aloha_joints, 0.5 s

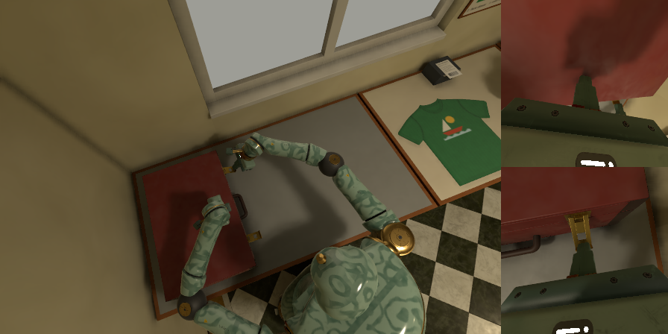R joints 112 15 -89 52 -100 76 -58, 752 -59 111, 29 42 -86, 93 -35 14, 0. L joints 105 30 -69 95 111 -114 -12, 635 113 145, 33 -13 -93, 87 -34 36, 0. Torso joints 144. Base. Camera 318 132 1110, 35 -22 -91, -66 -75 -7
[1.825, 0.520, -1.206, 1.662, 1.937, -1.992, -0.208, 0.00, 1.950, 0.267, -1.547, 0.911, -1.745, 1.322, -1.016, 0.00, 0.144, 0.000, 0.000, 0.000]

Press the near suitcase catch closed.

[1.816, 0.518, -1.211, 1.658, 1.935, -1.988, -0.212, 0.00, 1.826, 0.340, -1.444, 0.989, -1.690, 1.149, -1.028, 0.00, 0.143, 0.000, 0.000, 0.000]
